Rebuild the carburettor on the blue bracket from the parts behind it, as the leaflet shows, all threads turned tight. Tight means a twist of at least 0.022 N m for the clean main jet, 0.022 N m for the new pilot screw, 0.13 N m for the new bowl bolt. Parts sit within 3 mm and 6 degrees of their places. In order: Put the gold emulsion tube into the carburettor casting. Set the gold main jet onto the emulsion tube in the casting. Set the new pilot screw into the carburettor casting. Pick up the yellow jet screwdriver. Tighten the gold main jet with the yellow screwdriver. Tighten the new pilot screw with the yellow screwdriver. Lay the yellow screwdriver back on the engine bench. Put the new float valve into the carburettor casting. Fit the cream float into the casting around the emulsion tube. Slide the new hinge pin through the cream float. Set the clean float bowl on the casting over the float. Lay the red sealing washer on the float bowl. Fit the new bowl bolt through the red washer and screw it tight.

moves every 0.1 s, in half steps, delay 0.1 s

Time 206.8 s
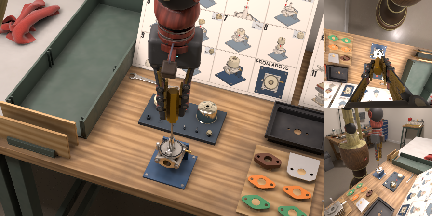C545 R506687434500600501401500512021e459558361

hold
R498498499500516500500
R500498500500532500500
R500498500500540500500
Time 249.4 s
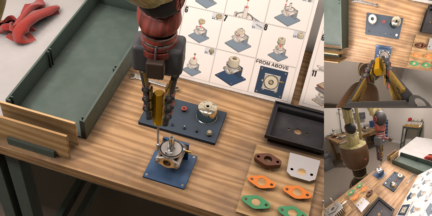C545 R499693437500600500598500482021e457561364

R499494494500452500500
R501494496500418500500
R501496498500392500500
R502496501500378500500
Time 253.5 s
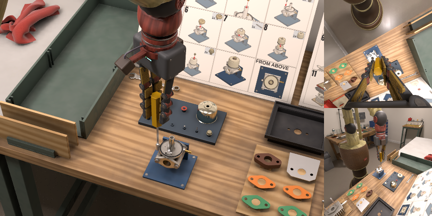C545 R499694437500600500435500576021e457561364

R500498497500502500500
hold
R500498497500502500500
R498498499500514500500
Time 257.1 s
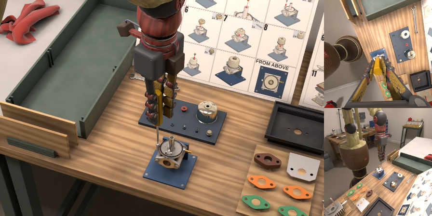C545 R499694437500600500564500577021e457561364

R500498497500538500500
R500498497500528500500
R500498497500518500500
R500498497500514500500
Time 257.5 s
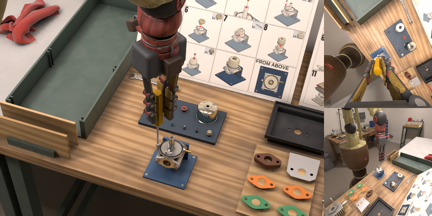C545 R499694437500600500580500560021e457561364

R498498499500514500500
R498498499500514500500
R498498499500514500500
R500498497500522500500
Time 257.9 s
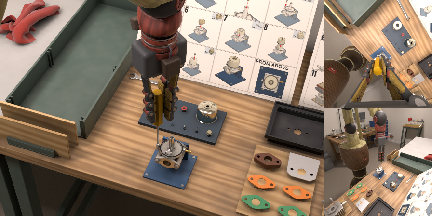C545 R499694437500600500585500552021e457561364

R500498497501532498500
R500498497501540498500
R500498497500538500500
R500498497500530500500
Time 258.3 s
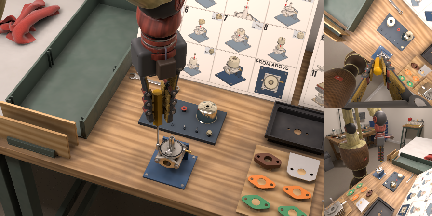C545 R499694437500600500595500531021e457561364

R500498497500520500500
R500498497500514500500
R498498499500512500500
R498498499500512500500
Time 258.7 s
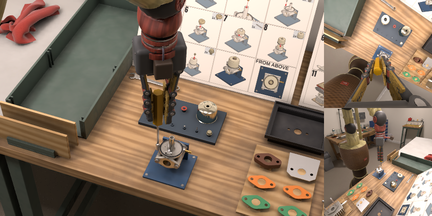C545 R499694437500600500599500517021e457561364

R498498499500514500500
R500498497500524500500
R500498497500534500500
R500498497500538500500
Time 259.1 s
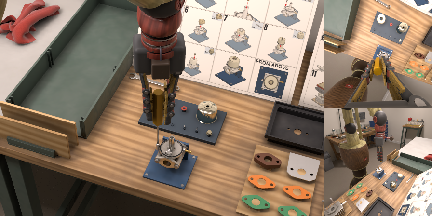C545 R499694437500600500600500503021e457561364

R500498497500536500500
R500498497500524500500
R500496497500488500500
hold
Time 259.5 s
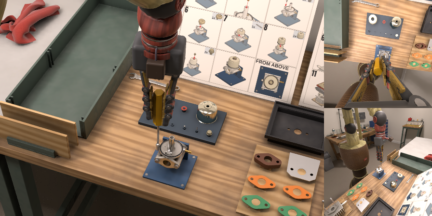C545 R499694437500600500599500483021e457561364

hold
hold
hold
R498498499500506500500
R498498499500512500500
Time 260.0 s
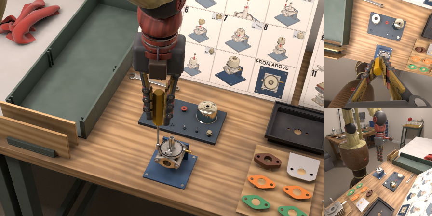C545 R499694437500600500600500492021e457561364

R498498499500514500500
R500498497500514500500
R500498497500512500500
R500498497500510500500
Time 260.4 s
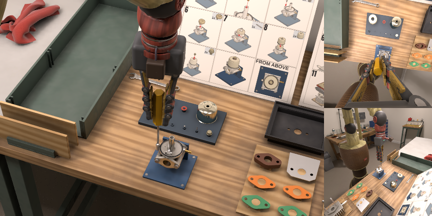C545 R499694437500600500598500482021e457561364

R500498497500510500500
R500498497500510500500
R500498497500508500500
hold
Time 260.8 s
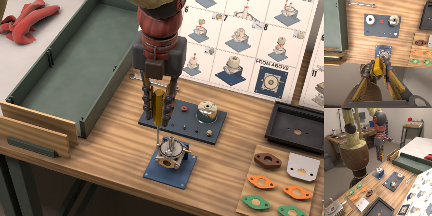C545 R499694437499600500597501475021e457561364

R498498499500504500500
hold
R498498499500504500500
R500498497500504500500
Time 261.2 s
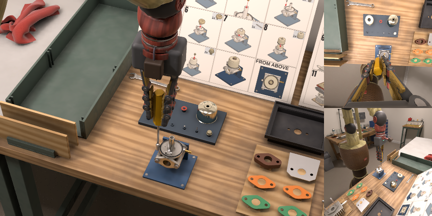C545 R499694437500600500596500473021e457561364

R500498497500506500500
R500498497500508500500
hold
hold
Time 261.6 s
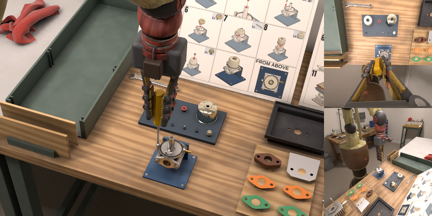C545 R499694437499600500595501469021e457561364

hold
R498494499
R498492499498496499500
R498490499498478499500
R498492499500452500500
R498496499500418500500
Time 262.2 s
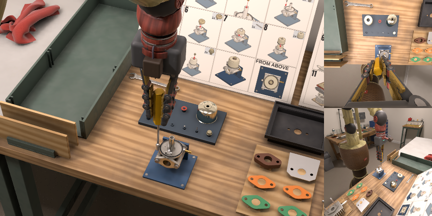C545 R499693437500600499597500474021e457561364

R498496499500392500500
R498496499500378500500
R498496499500374500500
R500498497500374500500
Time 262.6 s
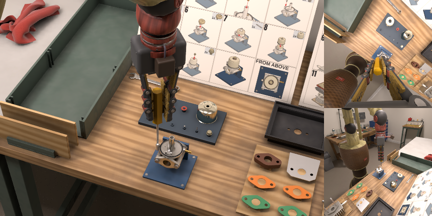C545 R499693437500600500591500541021e457561364

R498496496500374500500
R498496496500374500500
R500496497500374500500
R500498497500374500500
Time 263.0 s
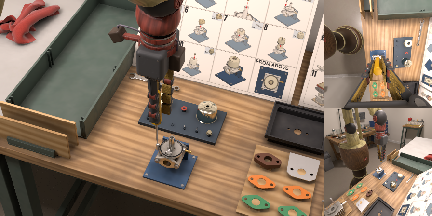C545 R498693437500600500525500597021e457561363

R500498497498372499500
R500496497498372499500
R500496497498376499500
R500496497500394500500
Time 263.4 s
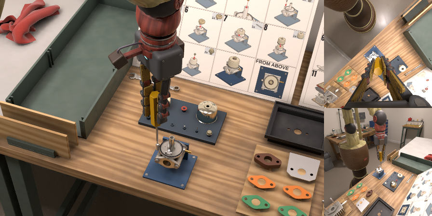C545 R498693437500600500440500580021e457561363

R500498497500416500500
R501500498500440500500
R501500498500460500500
R500500500500480500500
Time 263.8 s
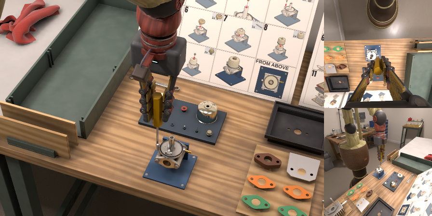C545 R499693437500600500405500530021e457561363

hold
hold
R499498502
R499498502500500500500
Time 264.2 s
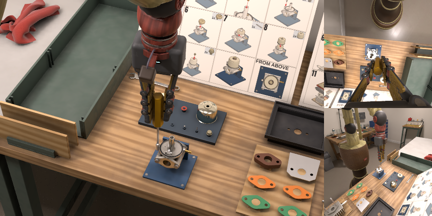C545 R499693437500600500402500522021e457561364

R499496502
R499496502
hold
R500498500
